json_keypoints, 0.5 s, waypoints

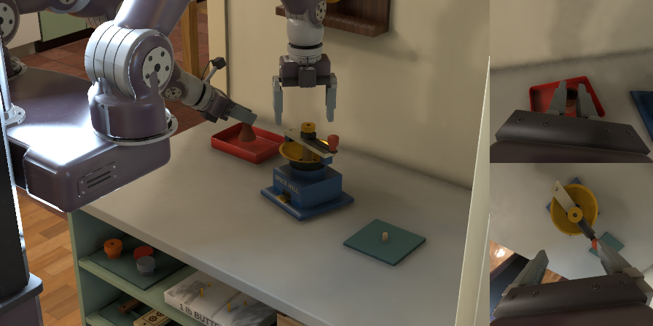R 529 -173 229, 0 0 -100, 70 -71 1, 94. L 700 117 89, 75 -38 -54, -45 -89 0, 22. Base. Camera -704 -1054 896, 68 57 -46, 64 -77 -2
{"right": {"points": [528.4, -172.9, 348.8, 489.0, -132.6, 228.5, 568.7, -214.1, 229.1]}, "left": {"points": [609.2, 162.8, 153.7, 690.3, 98.6, 89.3, 709.1, 136.1, 89.2]}, "base": [0.0, 0.0, 0.000]}

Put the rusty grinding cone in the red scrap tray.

{"right": {"points": [528.2, -173.0, 349.0, 488.7, -132.7, 228.7, 568.5, -214.2, 229.3]}, "left": {"points": [609.1, 162.9, 125.9, 695.0, 108.2, 61.7, 704.4, 127.1, 61.6]}, "base": [0.0, 0.2, 0.000]}
